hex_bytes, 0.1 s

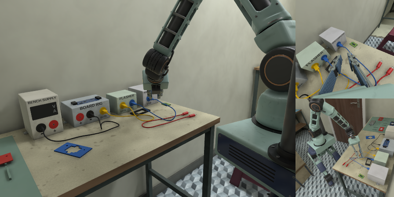R 23 246 890, 0 61 79, 100 -2 2, 24. Camera 340, -1 28 96, 100 4 0

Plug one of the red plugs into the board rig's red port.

7EA88C7F37557FB896D37
